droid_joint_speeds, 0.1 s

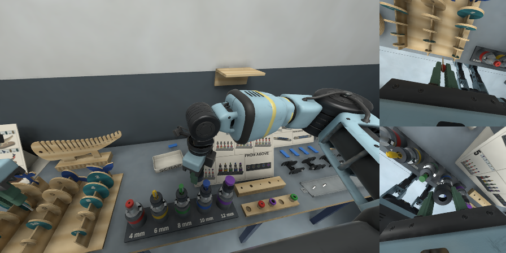R joints 108 30 -93 119 98 -87 -143, 344 -86 236, 0 1 -100, 79 -62 0, 41. L joints 119 80 -98 124 99 -99 43, 329 387 274, 0 1 -100, -1 -100 -1, 10. Torso joints 514. Base. Head -10 35. Camera 104 -16 605, 80 -15 -58, -18 -98 0

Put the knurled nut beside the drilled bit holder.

[-0.04, 0.73, -0.03, 0.25, -0.08, -0.06, -0.36, 0.71, 0.00, -0.01, 0.00, 0.00, 0.00, 0.00, 0.00, 1.00, 0.000, 0.000, 0.000, 0.00, 0.00, 0.00]
